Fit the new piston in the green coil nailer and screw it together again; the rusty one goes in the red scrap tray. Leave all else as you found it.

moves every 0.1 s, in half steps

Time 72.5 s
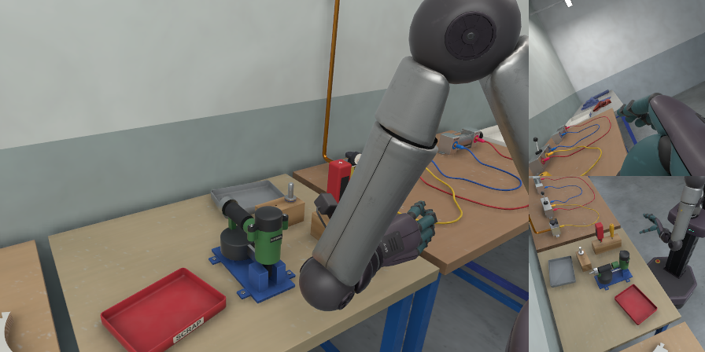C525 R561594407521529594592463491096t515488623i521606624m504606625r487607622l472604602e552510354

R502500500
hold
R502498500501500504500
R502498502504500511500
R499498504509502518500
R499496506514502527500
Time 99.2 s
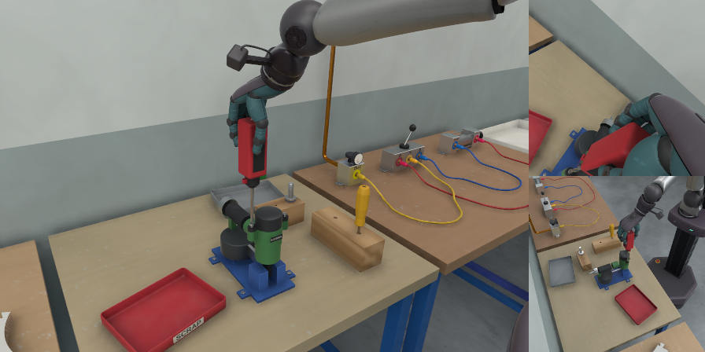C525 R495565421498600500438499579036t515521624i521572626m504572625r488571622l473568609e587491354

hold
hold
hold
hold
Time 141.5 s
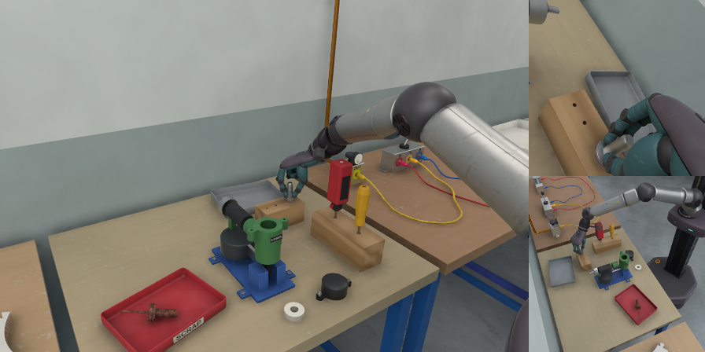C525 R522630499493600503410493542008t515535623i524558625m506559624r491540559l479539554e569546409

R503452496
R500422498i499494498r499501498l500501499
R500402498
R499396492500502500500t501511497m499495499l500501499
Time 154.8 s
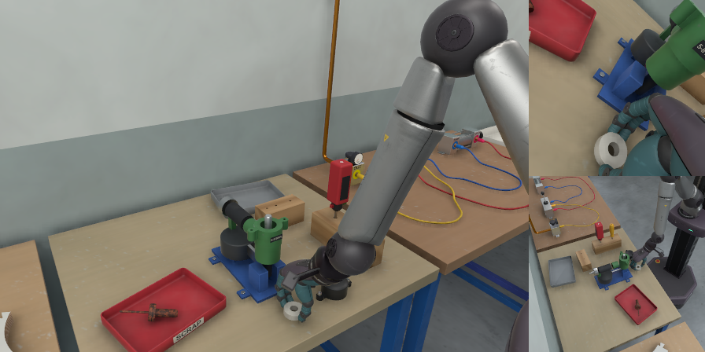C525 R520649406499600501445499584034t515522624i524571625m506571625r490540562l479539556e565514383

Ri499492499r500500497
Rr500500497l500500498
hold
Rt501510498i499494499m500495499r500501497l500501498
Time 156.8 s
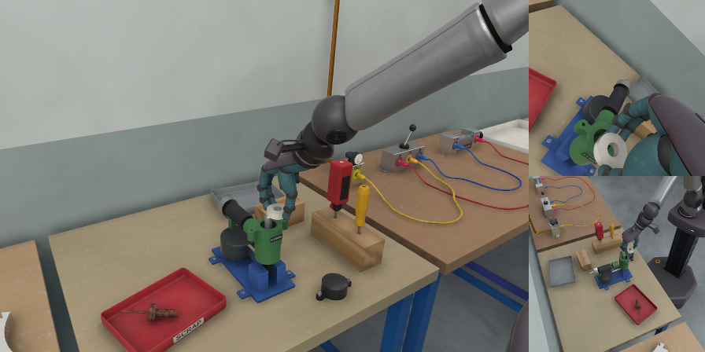C525 R510598420499600501440499580035t515521624i524571625m506571625r490543556l478542551e590493363

R467522555t501507499
R485516528t501506499i499496499r500499501l501500501
Rt501505499m500498500r500499502l501499502
Ri500497499
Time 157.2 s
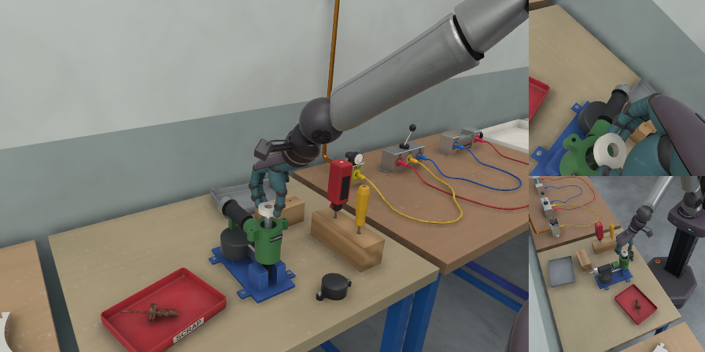C525 R506601428499600500439499579035t515520624i523571625m506571626r490542558l479541552e586497370

Rt500505499i500497500m500499500r500499502l500499502
Rr500499502
hold
R500508498502500498500
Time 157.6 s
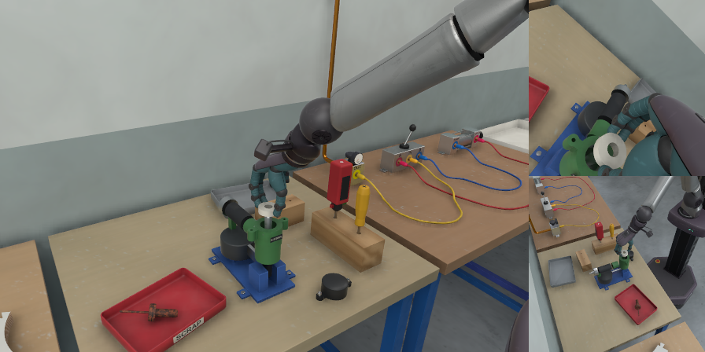C525 R506601428499600501439499579036t515521624i524571626m506571626r490541560l478540554e586497370

R501516496
R501524496502500498500
R503528496502500498500
R502530498m500498499r500500501l501500501
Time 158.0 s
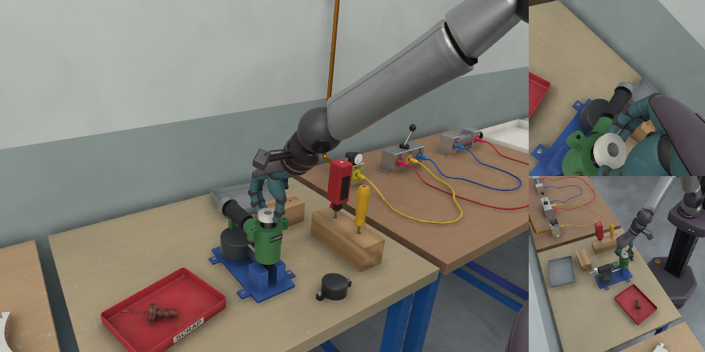C525 R506605427500600502439499579036t515521624i524571626m506571626r490541560l478540554e583497370

R502530498t501504499
R502522498l501500501
Rt501505499l500500501
Rt501506499
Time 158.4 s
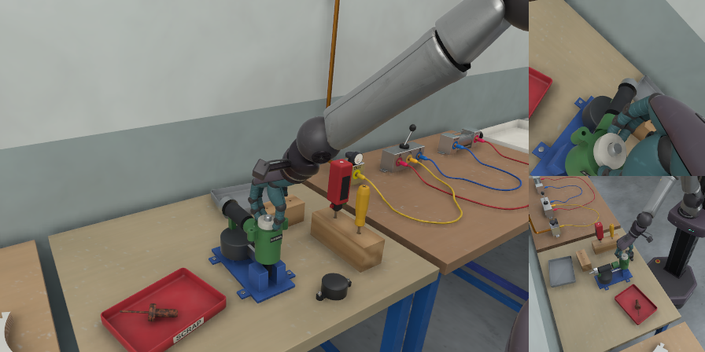C525 R505609427500600502439498579035t515520624i524571626m506571625r490541561l478540555e580498369

Rt501508499i499496499m500498499r500500499l500500499
Ri499495499m500497499r500501498
Rl500501498
Rt500508499r500501498
Rt500507499i500496499
Rt500502500i500499500m500499500r500499500
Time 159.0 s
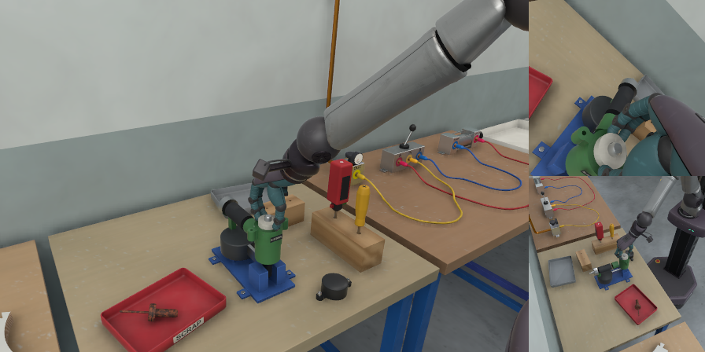C525 R505609427500600502439498579035t515521624i524570626m506571625r490542558l478541553e580498369

Rt500499500i500501500m500501500r500500501l500499501
Rt500497500i500503500m500503500r500500501
Rt500495500i500505500m500505500
Rt500492500i500511500m500509500r500500502l501499502
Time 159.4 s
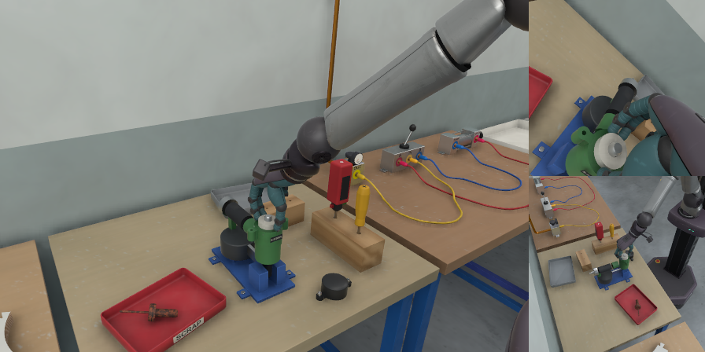C525 R506609427500600502439498579043t515517624i524574626m506575625r490542559l478540554e580498369

Rt500495500i499511500m500507500l501499503
R502498500t500498500i500505500l501498503
R502496500t500497500i500503500m500504500r500500502l501499502
R502472500500502500500t500487500i500511500m500513500l500500502
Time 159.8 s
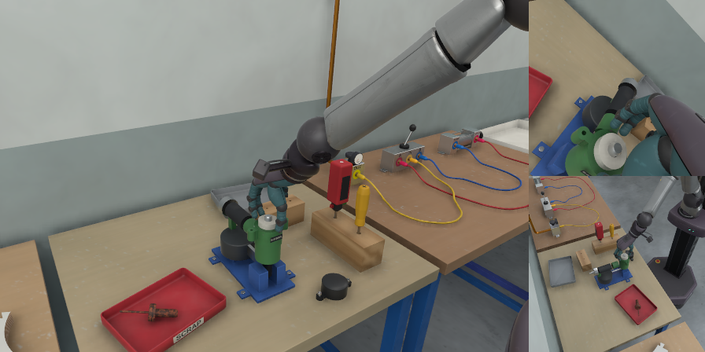C525 R505609427500600502439499579056t515512624i524583626m507582625r490542562l479538557e580499369

R504446501r500500502
R522432500500504502500t500491500r500500502
R545440495498504502500l500500501
R582460491498506502500r500499501
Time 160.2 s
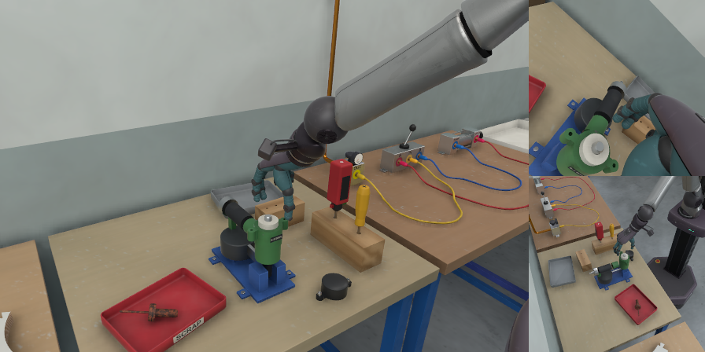C525 R509599427500600502441498580078t515500624i523593626m507593625r490542564l478539559e586495367

R611480488498506502500r500499501
R632492487500506500500
R636502484500506500500r500499501
R624526486498506500500
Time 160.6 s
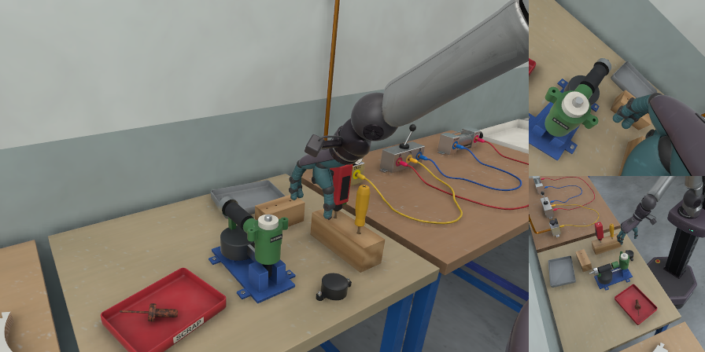C525 R530598425499600502443498582078t515500624i523593626m507593625r490540565l478539559e597490359

R603554488498506500500
R570568493e483504503
R539568496
R521562495
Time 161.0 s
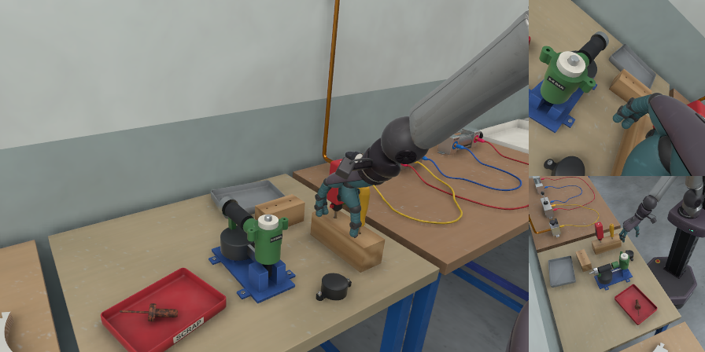C525 R541608424499600501445499584078t515500624i523593626m507593625r490540566l478539559e597490357

R513560494
R511560496500500500500
R509582497
R508604501
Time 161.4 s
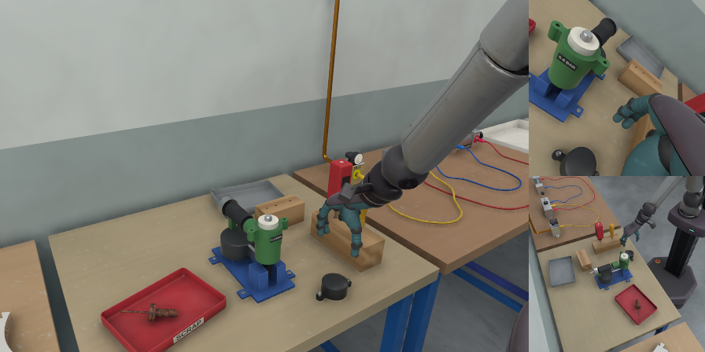C525 R542620422499600500445500584078t515500624i523593626m507593625r490540566l478539559e580494356

R505610505
R503598505
R504564503
R504534501
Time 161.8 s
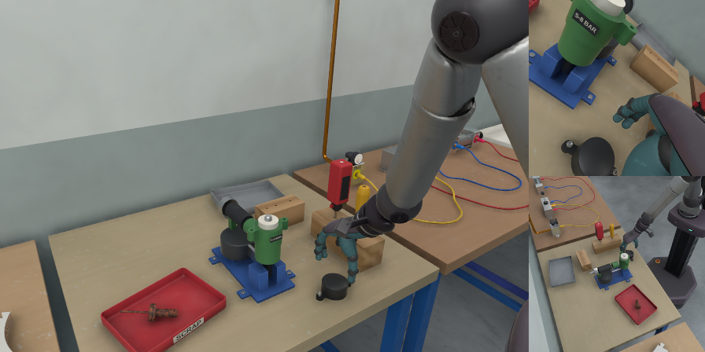C525 R542635423499600500445499584078t515500624i523593626m507593625r490540566l478539559e559506360

hold
hold
hold
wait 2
R502518498t500503500m500499500
